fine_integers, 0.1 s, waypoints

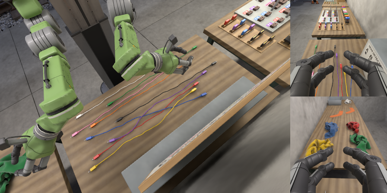R 614 -456 290, 5 -87 -50, -100 -6 0, 20, tips 18 -18 146, 18 17 146, -18 17 146, -18 -18 146. L 612 182 290, 4 86 -50, 100 -5 0, 19, tips 18 18 147, 18 -18 147, -18 -18 147, -18 18 147. Base. Camera 842 -116 710, -41 18 -90, 57 82 -10
61406,-45648,28999,16334,-15430,9443,1966,1842,-1818,14617,1842,1747,14640,-1842,1747,14640,-1842,-1750,14641,61238,18152,29010,-16339,-15507,-9365,1927,1843,1771,14684,1842,-1756,14662,-1842,-1755,14662,-1842,1756,14661,0,0,0

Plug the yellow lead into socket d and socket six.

61397,-45594,29058,16247,-15574,9357,1989,1842,-1838,14623,1842,1760,14673,-1842,1760,14673,-1842,-1761,14673,61269,18217,28978,-16405,-15485,-9442,1937,1842,1754,14682,1842,-1790,14672,-1842,-1789,14672,-1842,1790,14672,2577,4114,129
